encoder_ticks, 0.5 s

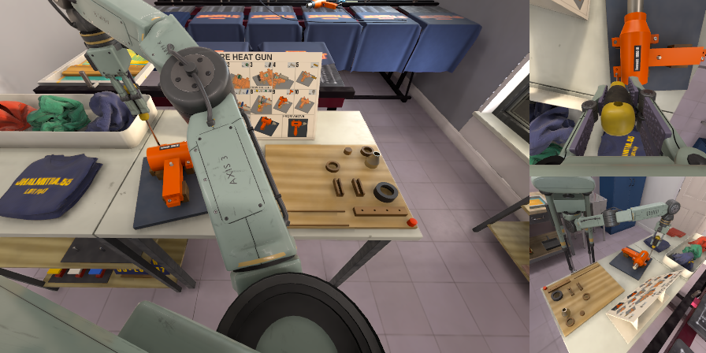R joints -35 115 -98 41 -70 107 132, 600 528 228, 3 -6 -100, -84 -54 1, 30. Torso joints 611. Base. Head 20 50. Camera 228 26 536, 60 22 -77, 34 -94 0
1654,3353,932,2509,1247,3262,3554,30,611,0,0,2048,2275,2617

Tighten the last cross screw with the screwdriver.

1704,3346,993,2592,1208,3221,2885,22,611,0,0,2048,2276,2617
